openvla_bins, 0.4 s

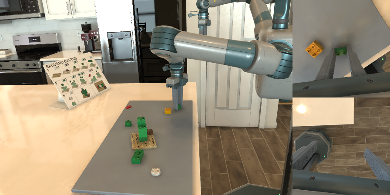R 376 -346 1609, 7 94 34, 36 -35 87, 128. L 171 45 1304, 8 94 35, 67 -30 68, 30. Base. Camera 537, -7 -94 -35

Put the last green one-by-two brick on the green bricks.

128 128 128 128 128 128 255 124 117 119 128 129 128 0 128 128 128
